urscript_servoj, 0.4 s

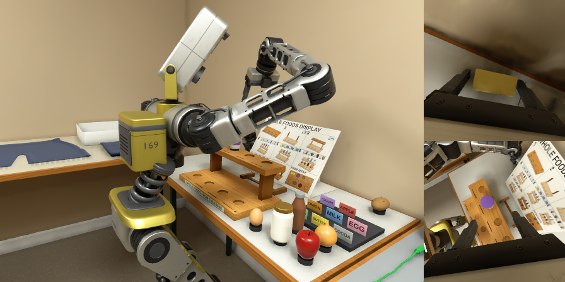R joints 126 41 -83 105 -53 80 -2, 363 -51 384, 13 48 -87, 97 -26 0, 76. L joints 85 27 -103 49 -104 51 43, 691 269 31, 49 9 -87, 18 -98 0, 101. Torso joints 338. Base. Camera -331 -823 462, 53 81 -24, 84 -54 3
servoj([2.1986, 0.7077, -1.4481, 1.8310, -0.9195, 1.4005, -0.0333]) # right
rq_move(78) # right
servoj([1.4804, 0.4646, -1.8002, 0.8627, -1.8155, 0.8954, 0.7435]) # left
rq_move(21) # left
set_torso([0.338])
set_base([0.000, 0.000, 0.0000])

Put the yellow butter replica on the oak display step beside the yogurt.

servoj([1.4802, 0.4641, -1.8000, 0.8620, -1.8146, 0.8955, 0.7429]) # left
rq_move(96) # left
